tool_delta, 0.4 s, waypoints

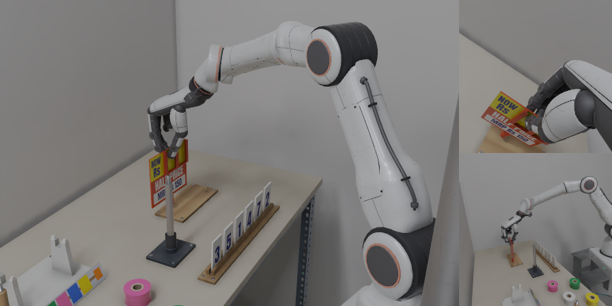R -158 592 1331, -6 100 3, -87 -6 48, 0, tips 21 55 176, 32 74 178, 8 73 177, -14 57 85, -30 57 77. Base. Camera 771, 0 41 91, 100 -1 0

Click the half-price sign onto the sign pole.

R501501484500500500501t503528489i497486494m499487493r499501495l500502496 B500500500
